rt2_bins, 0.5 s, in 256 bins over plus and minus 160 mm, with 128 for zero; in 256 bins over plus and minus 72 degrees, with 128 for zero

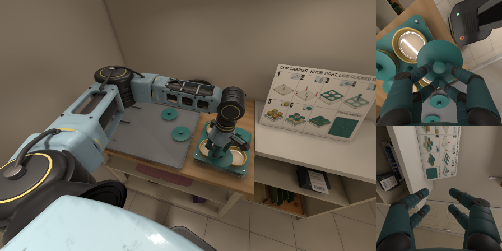R 472 -376 630, 98 8 -20, 20 2 98, 36, tips 19 -26 131, 19 26 131, -19 26 131, -19 -26 131. L 419 98 543, -1 1 -100, -95 31 1, 16, tips 19 16 129, 19 -16 131, -19 -5 131, -19 5 130. Base. Head 32 49. Camera 119 40 1008, 56 35 -75, 52 -85 0

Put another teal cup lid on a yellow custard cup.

0 128 128 128 128 128 128 174 128 128 128 128 128 128 128 128 128 128 128 128 172 101 120 128 128 106 252 128 128 128 128 128 128 128 128 128 128 128 128 128 128 128 128 128
